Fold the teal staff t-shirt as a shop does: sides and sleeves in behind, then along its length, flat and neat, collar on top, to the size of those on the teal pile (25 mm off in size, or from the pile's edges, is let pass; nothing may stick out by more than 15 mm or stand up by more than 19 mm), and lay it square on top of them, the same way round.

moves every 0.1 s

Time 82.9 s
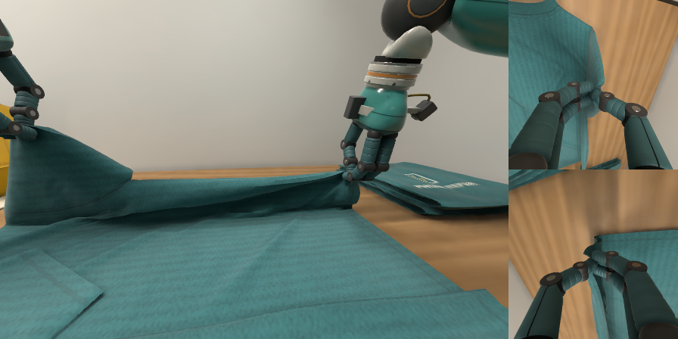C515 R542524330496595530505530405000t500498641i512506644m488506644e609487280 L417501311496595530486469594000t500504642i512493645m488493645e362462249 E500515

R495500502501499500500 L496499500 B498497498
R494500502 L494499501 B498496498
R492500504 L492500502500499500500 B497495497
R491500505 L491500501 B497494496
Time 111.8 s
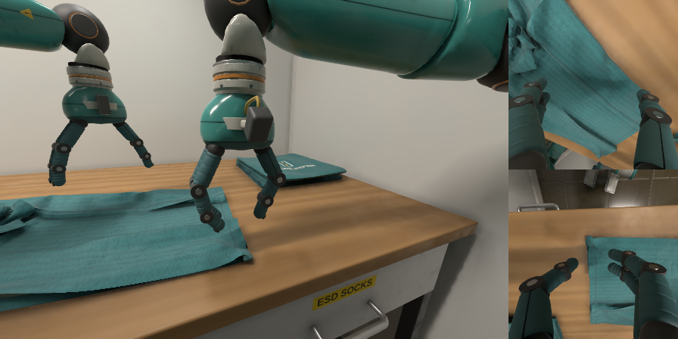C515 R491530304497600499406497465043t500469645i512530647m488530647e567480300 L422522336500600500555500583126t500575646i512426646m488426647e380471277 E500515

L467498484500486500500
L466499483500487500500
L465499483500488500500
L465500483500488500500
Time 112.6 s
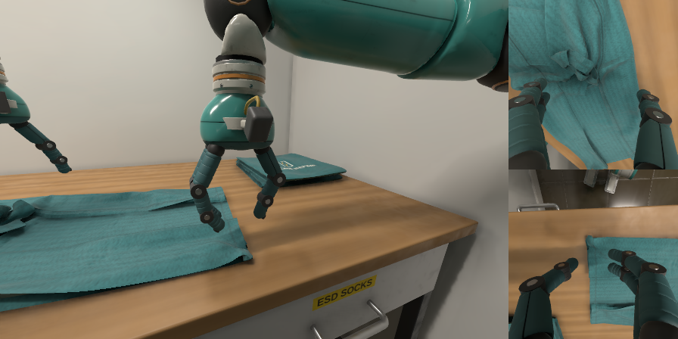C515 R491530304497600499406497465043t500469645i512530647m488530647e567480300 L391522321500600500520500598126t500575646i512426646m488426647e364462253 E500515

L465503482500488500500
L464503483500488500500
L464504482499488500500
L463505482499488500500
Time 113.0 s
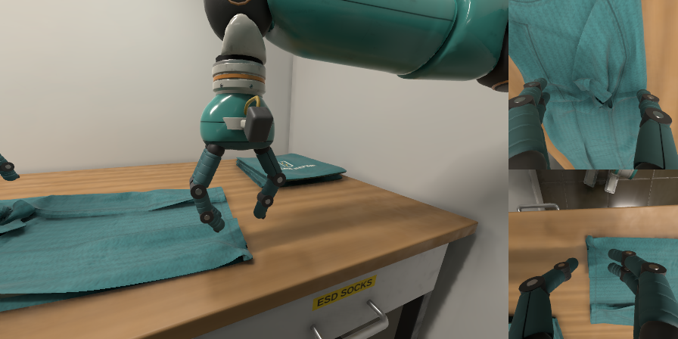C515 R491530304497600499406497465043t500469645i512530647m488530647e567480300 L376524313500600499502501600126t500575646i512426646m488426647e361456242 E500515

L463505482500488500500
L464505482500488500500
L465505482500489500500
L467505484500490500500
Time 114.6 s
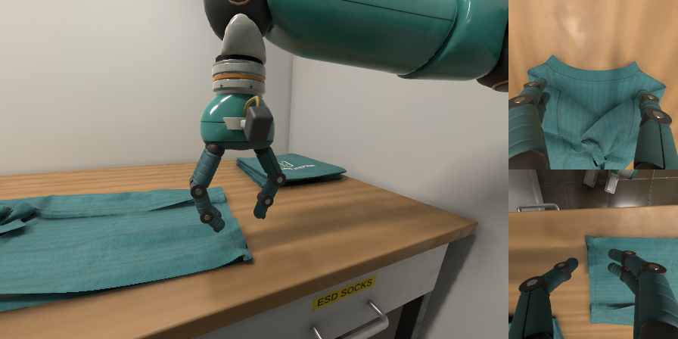C515 R491530304497600499406497465043t500469645i512530647m488530647e567480300 L343534297501600499465501594126t500575646i512426646m488426647e361447230 E500515

L500514500
L501513500
L500512500
L500509500
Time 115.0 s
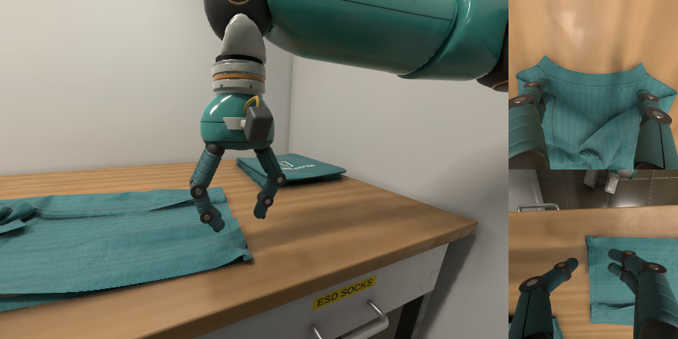C515 R491530304497600499406497465043t500469645i512530647m488530647e567480300 L343539297501600499465501594126t500575646i512426646m488426647e360450231 E500515

L500506500
L500503500
hold
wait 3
L500498500t500495500i500505500m500505500
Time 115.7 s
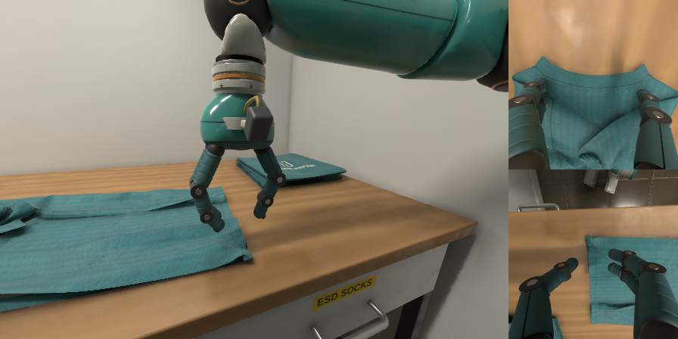C515 R491530304497600499406497465043t500469645i512530647m488530647e567480300 L343540297501600499465501594126t500575646i512426646m488426647e360450231 E500515

L500497499
L501497499i500505500m500505500
Lt500497500i500504500m500504500
Lt500497501i500504501m500503501
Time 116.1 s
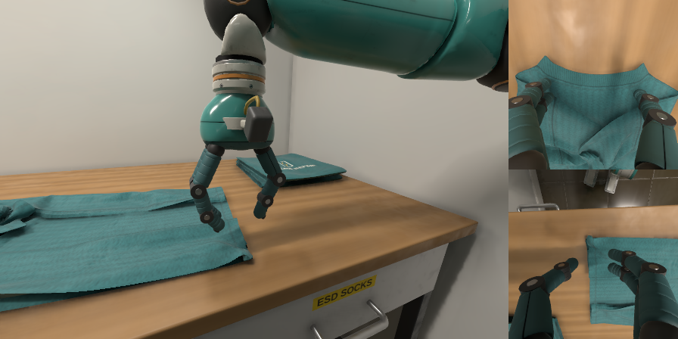C515 R491530304497600499406497465043t500469645i512530647m488530647e567480300 L343539296501600499465501594120t500569646i512432647m488433647e360450231 E500515

L500501500t500484504i500513503m500513503
L500503499t500499500i500502500m500502500
L500505499t500491501i500508501m500508501
L500505500t500506497i500494498m500494498
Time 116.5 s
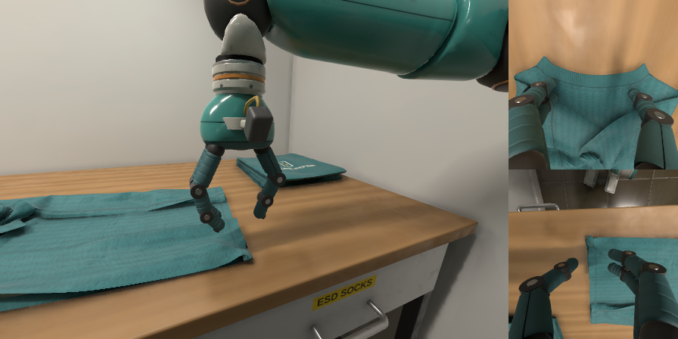C515 R491530304497600499406497465043t500469645i512530647m488530647e567480300 L343540296501600499465501594106t500562648i512439648m488439648e360450231 E500515

L500504500t500499500i500502500m500501500
L500504499t500492500i500506500m500506500
Lt500493500i500507500m500507500
Lt500496500i500504500m500504500
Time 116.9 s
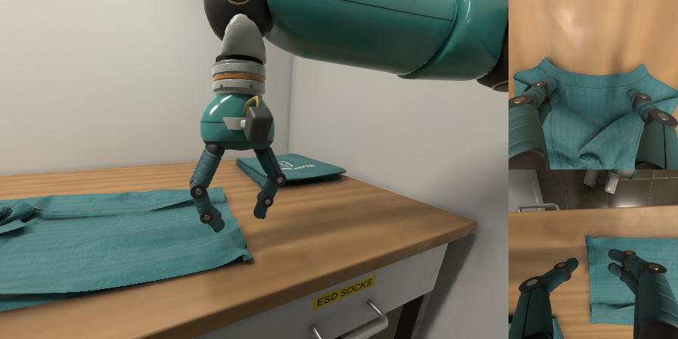C515 R491530304497600499406497465043t500469645i512530647m488530647e567480300 L343541297500600500465500594099t500559647i512443648m488443648e360450231 E500515

L499503497
L498503495
L496503493t500500499m500500499
L495503492t500502500i500497500m500497500
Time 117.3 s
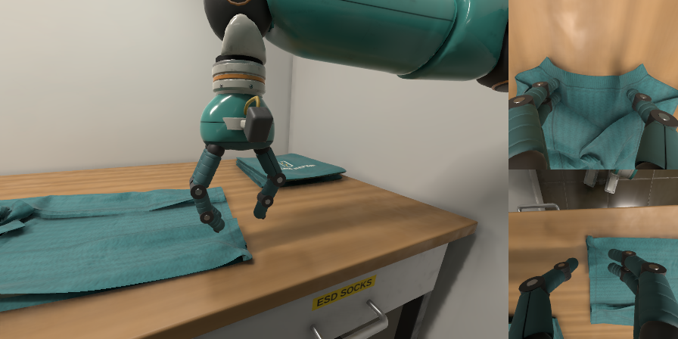C515 R491531304497600499406497465043t500469645i512530647m488530647e567480300 L342541295501600500466500594099t500560646i512444648m488444648e360449230 E500515

L494503491499499500500t500506499i500492499m500492499
L494503490t500509499i500489499m500489499
L494503489t500508499i500490499m500490499
L493502489t500506500i500493499m500492499
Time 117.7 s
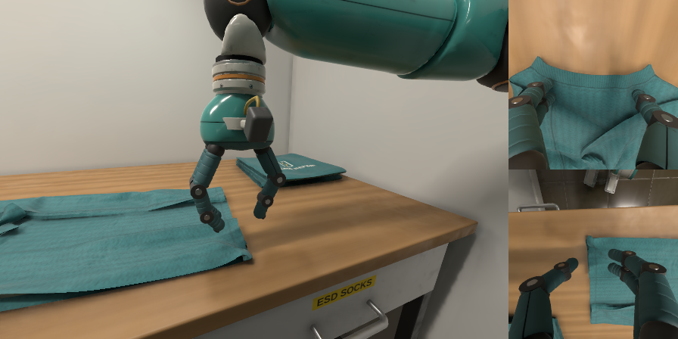C515 R491530304497600499406497465043t500469645i512530647m488530647e567480300 L340541292500600500465500594117t500568645i512434647m488434647e360447229 E500515

L492502489t500501500m500496499
L493502489499499500500t500502500i500495499m500496499
L493502489m500499500
L493502489
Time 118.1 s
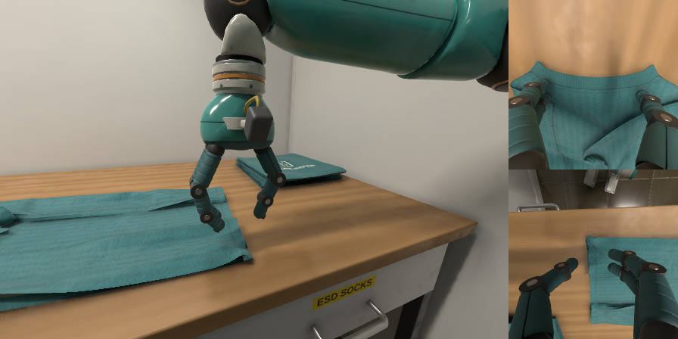C515 R491530304497600499406497465043t500469645i512530647m488530647e567480300 L337541287500600500464500593126t500573644i512429646m488429646e361445227 E500515

L492501489i500498500
L492501489t500498501
L492501489t500499501m500498500
L492501490499499500500i500501500
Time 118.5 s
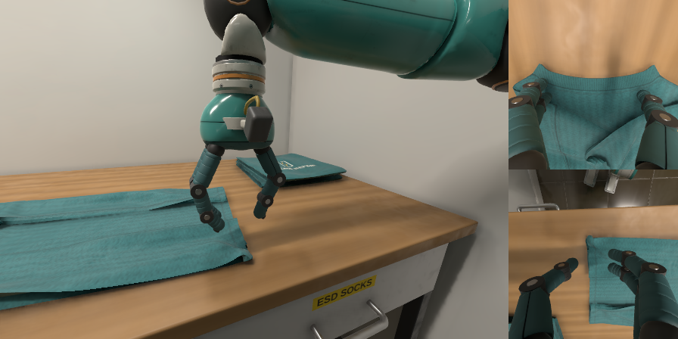C515 R491530304497600499406497465043t500469645i512530647m488530647e567480300 L334541283500600499464501593126t500574644i512427646m488429646e362443226 E500515

L493501490t500498502i500501501
L493502490
L492502490t500496502
L492502490
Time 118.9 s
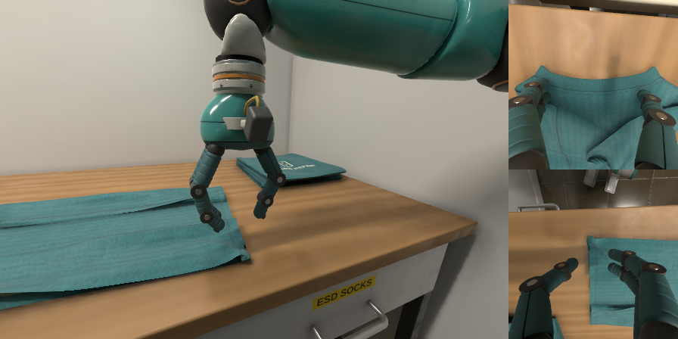C515 R491530304497600499406497465043t500469645i512530647m488530647e567480300 L331541279500600500464500593126t500575645i512427647m488428646e362442225 E500515

L493502491499499499500t500497502i500499500m500498501e499502496
L495502492i500498500
L496502494t500497502m500499500
L496502495t500496502
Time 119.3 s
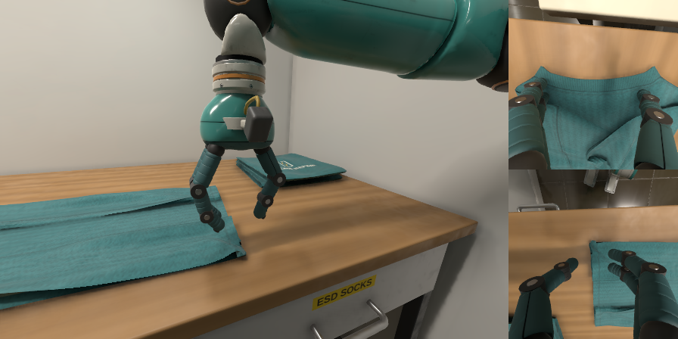C515 R491530304497600499406497465043t500469645i512530647m488530647e567480300 L329541276501600500463500593126t500575646i512426647m488425647e362441223 E500515

L497502496
Lt500496501
Lt500497501i500501500
hold
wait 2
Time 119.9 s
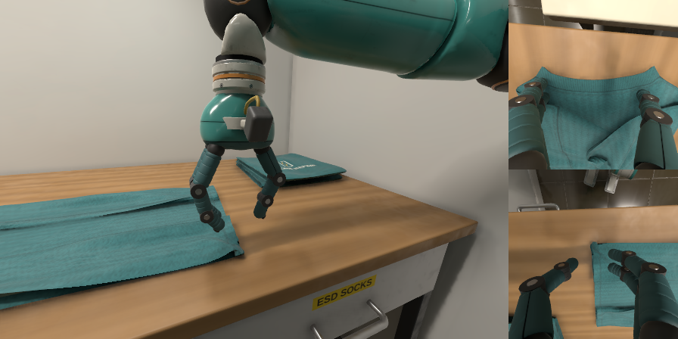C515 R491530304497600499406497465043t500469645i512530647m488530647e567480300 L328541275500600500463500593126t500575646i512426647m488426646e362441223 E500515

Lt500498501
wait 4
L500500499499500500500t500498500
L500497499
L500494500499501500500t500499500
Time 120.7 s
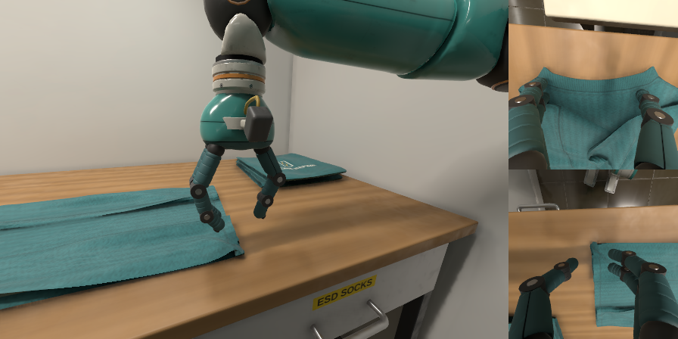C515 R491530304497600499406497465043t500469645i512530647m488530647e567480300 L328540275500600499464501593126t500573646i512426647m488426646e362441223 E500515

L500491501500501500500t500501500
R500500500500500501500 L501490501501501500500t500497500i500504500m500505500
L503490501t500489500i500512500m500513500
L504490502500501500500
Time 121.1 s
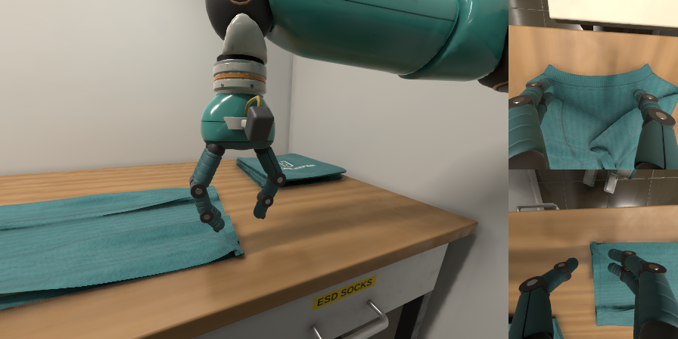C515 R491530304496600499406496465043t500469645i512530647m488530647e567481300 L329536276500600500465500594115t500567646i512434647m488435647e363438222 E500515

L506489504t500490500i500511500m500512500
L509489505t500493499i500511499m500512500
L513489506t500494499i500511499m500512500
L515490507t500495499i500511500m500512500
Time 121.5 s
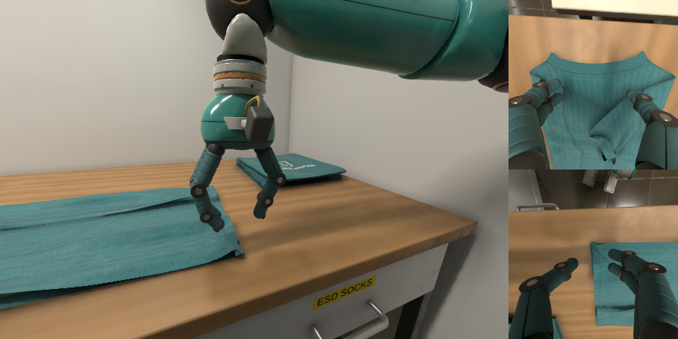C515 R491530304496600499406496465043t500469645i512530647m488530647e567481300 L333531278500600500465500594092t500557646i512447646m488449647e364436220 E500515

L516490509t500494500i500513500m500512500
L517492509t500493500i500513500m500512500
L517494509t500491500i500512500m500512500
L516495508t500491500i500512500m500512500
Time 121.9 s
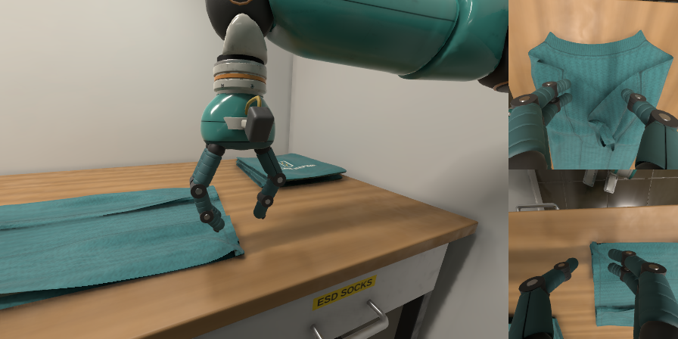C515 R491530304496600499406496465043t500469645i512530647m488530647e567481300 L341527282500600500465500594070t500549645i512461646m488462647e365434220 E500515

L515498507t500491500i500510500m500505500
L515500507t500491500i500505500m500505500
L514500507t500491500i500504500m500504500
L514500506t500488500
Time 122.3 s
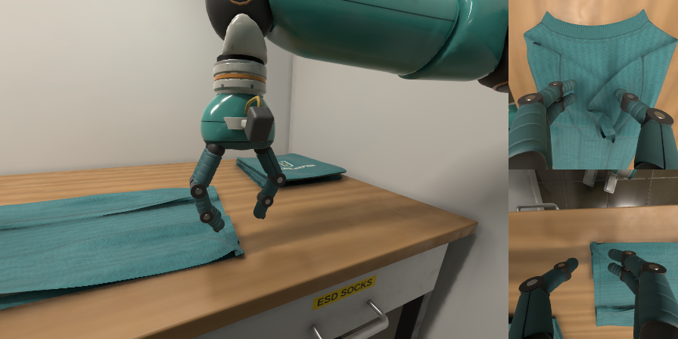C515 R491530304496600499406496465043t500469645i512530647m488530647e567481300 L347527285500600500465500594053t500539646i512469646m488469647e365434220 E500515

L514501506t500493499i500507499m500506499
L515501506t500498500i500501500m500501500
L514501507t500495499i500503499m500503499
L513501506t500498500i500498500m500498500
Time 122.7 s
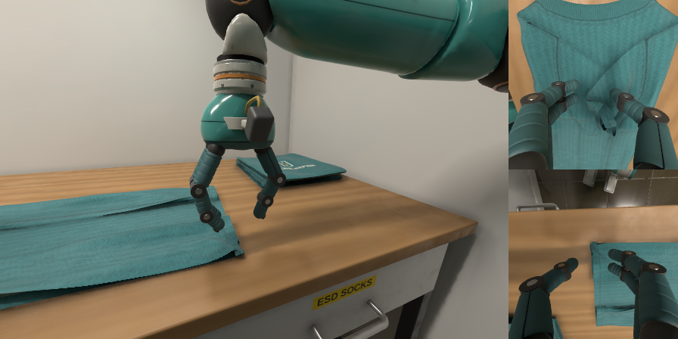C515 R491530304496600499406496465043t500469645i512530647m488530647e567481300 L353527287500600500465500594043t500532645i512472646m488472646e365435221 E500515

L513502506
L513502505i500498501
L511502504
L510501504
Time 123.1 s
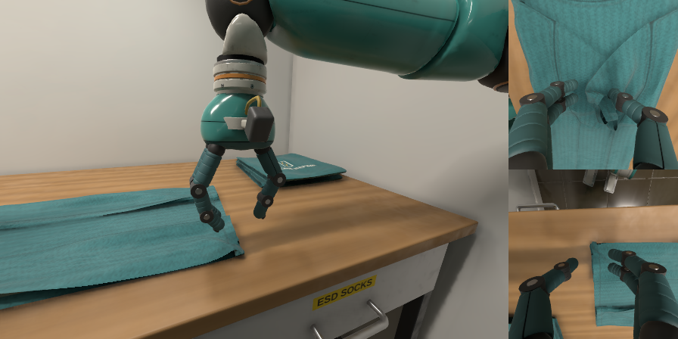C515 R491530304496600499406496465043t500469645i512530647m488530647e567481300 L358528290500600500465500594044t500531645i512470647m488470646e364436223 E500515

L508502504
L506502503
L504501502
L503500501
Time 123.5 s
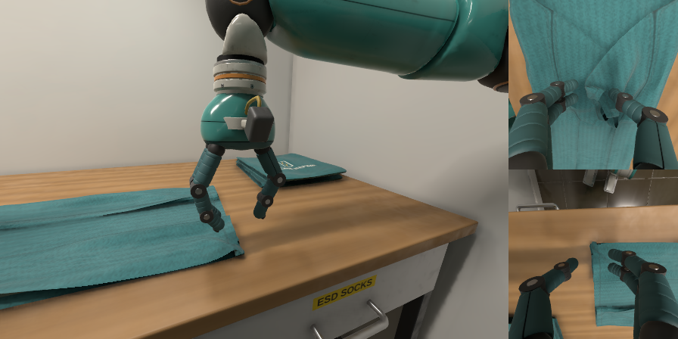C515 R491530304496600499406496465043t500469645i512530647m488530647e567481300 L361529291500600500465500594044t500531645i512470647m488470646e364437224 E500515

hold
hold
hold
L500501502t500493501i500509500m500508501
L501502504t500498500i500503499m500502500
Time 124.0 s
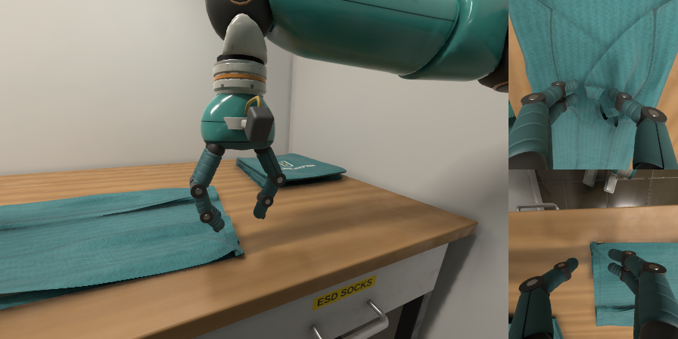C515 R491530304496600499406496465043t500469645i512530647m488530647e567481300 L361529291500600500465500594038t500528645i512474647m488473647e364437224 E500515

L502503506t500488497i500510498m500509498
L502504508t500495500i500505500m500505500
L502505509
L502506508t500498502i500503501m500503501
